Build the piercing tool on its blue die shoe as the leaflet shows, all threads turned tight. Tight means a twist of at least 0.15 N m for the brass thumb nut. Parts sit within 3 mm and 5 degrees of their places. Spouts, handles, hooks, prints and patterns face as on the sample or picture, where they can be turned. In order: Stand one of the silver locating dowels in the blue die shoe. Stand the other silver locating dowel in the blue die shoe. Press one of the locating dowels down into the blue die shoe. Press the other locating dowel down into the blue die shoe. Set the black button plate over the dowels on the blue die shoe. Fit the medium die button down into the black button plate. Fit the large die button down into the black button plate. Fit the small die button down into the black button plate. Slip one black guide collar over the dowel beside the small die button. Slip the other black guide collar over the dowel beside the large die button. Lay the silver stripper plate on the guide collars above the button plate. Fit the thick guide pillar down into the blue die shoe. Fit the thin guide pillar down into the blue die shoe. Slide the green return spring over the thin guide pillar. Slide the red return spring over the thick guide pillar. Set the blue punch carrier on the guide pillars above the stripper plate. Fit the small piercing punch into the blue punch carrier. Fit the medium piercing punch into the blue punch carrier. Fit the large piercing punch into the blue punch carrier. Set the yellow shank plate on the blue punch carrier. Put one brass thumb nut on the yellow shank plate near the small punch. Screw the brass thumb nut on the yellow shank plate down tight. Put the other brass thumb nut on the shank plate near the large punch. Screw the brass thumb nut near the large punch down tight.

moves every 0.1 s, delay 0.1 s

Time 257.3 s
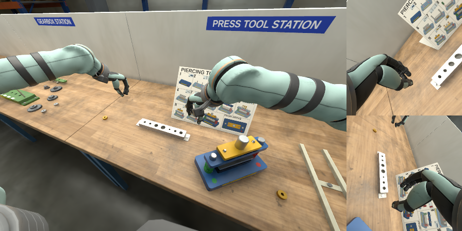C543 R516576326503600501459500591037t513514605i520564605m505564605e598544277 L441576366500600500452500412005t513470605i520452605m505452605e389531287

B514564548
B514565549
B514565549
B514563547
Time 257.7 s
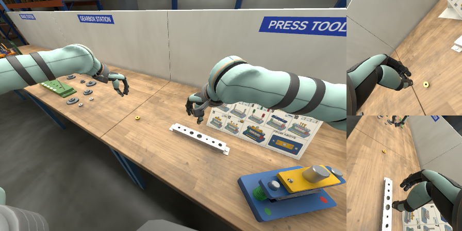C543 R516576325503600501459500591037t513514605i520564605m505564605e599543276 L441576366500600500452500412005t513470605i520452605m505452605e390531286

B514559545
B513555542
B511549537
B510542531
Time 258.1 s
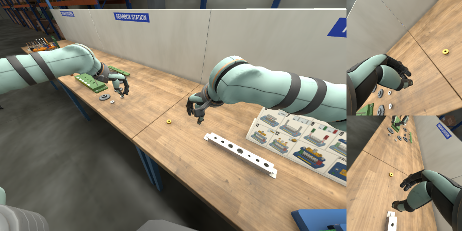C543 R517576325503600501459501591037t513514605i520564605m505564605e596543279 L442576366500600500452500412005t513470605i520452605m505452605e386531286

B509534526
B506525520
B504517513
B502508506
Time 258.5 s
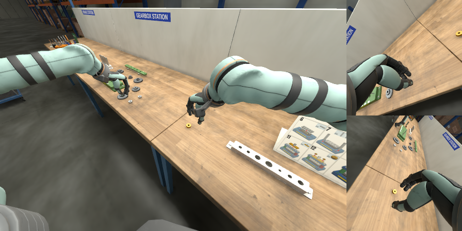C543 R517576325503600501459501591037t513514605i520564605m505564605e598543278 L442576366500600500452500412005t513470605i520452605m505452605e388531286

hold
hold
hold
hold
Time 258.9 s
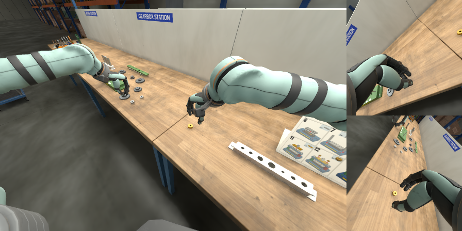C543 R517575325503600501459500591037t513514605i520564605m505564605e595544280 L442575366500600500452500412005t513470605i520452605m505452605e385531287

hold
hold
hold
hold
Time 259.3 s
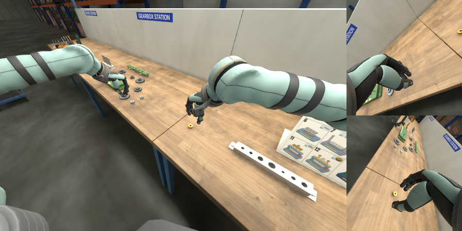C543 R517576326503600501459500591037t513514605i520564605m505564605e595543280 L441576366500600500452500412005t513470605i520452605m505452605e386531287

hold
R502497508500501500500
R502498519500503500500
R502506528500505501500
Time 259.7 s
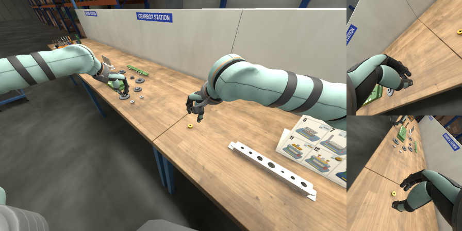C543 R517575330503600501461501592037t513514605i520564605m505564605e593544281 L441576366500600500452500412005t513470605i520452605m505452605e385531287

R503516536500506501500
R504525539501506501500
R505531537501506501500
R505536534501506501500
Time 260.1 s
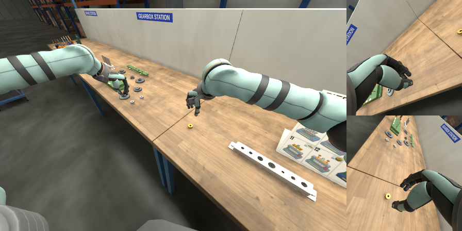C543 R518584345502600500468501595037t513514605i520564605m505564605e589549284 L441576366500600500452500412005t513470605i520452605m505452605e386531287

R503539531501505501500
R503542526501504501500
R503544521501504501500
R502543514
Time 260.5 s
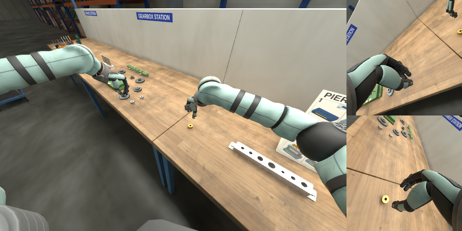C543 R519602358500600499475501597037t513514605i520564605m505564605e582560286 L441576366500600500452500412005t513470605i520452605m505452605e386531287

R501540508501502500500
R501531504
R501520501
R501509498
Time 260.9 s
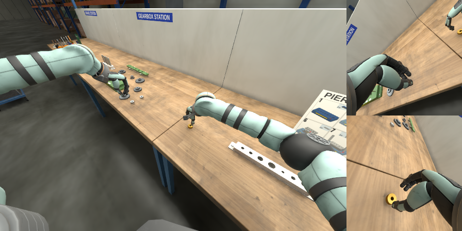C543 R519619362500600499477501597037t513514605i520564605m505564605e576571286 L441576366500600500452500412005t513470605i520452605m505452605e386531287

R501502498
hold
hold
R501505498501500501500
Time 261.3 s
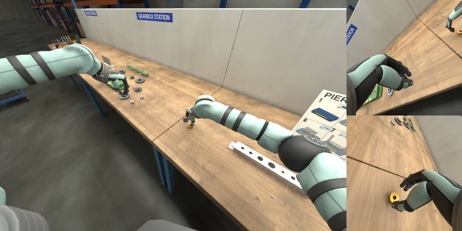C543 R519620362500600500477500597037t513514605i520564605m505564605e576572286 L441576366500600500452500412005t513470605i520452605m505452605e386531287

R501512498
R501514498
R501512498t500504500i500497500m500497500
R501507499t500507500i500495500m500495500
